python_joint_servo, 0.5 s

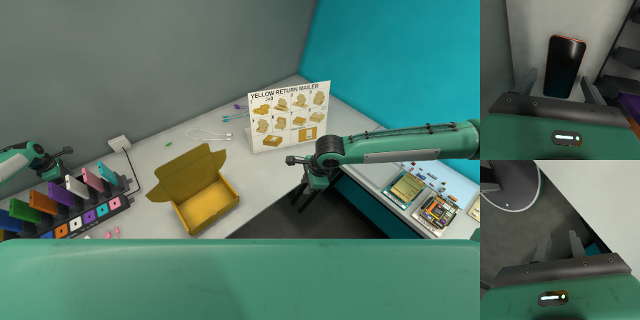R joints 95 54 -123 129 73 -65 -13, 412 -242 153, -1 0 -100, 100 0 -1, 35. L joints 46 67 -68 45 92 -65 -80, 498 774 30, -1 0 -100, -81 -58 1, 86. Torso joints 773. Base. Head 0 55. Camera 127 2 732, 57 0 -82, 0 -100 0
right.servo_j([1.652, 0.948, -2.155, 2.244, 1.272, -1.142, -0.225])
right.gripper.move(0.035)
left.servo_j([0.804, 1.164, -1.187, 0.786, 1.603, -1.140, -1.394])
left.gripper.move(0.086)
torso.move(0.773)
base.move(0.000, 0.000, 0.000)
head.move(0.001, 0.962)

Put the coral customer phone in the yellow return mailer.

right.servo_j([1.652, 0.946, -2.154, 2.243, 1.273, -1.142, -0.224])
left.servo_j([0.783, 1.117, -1.179, 0.715, 1.608, -1.113, -1.428])
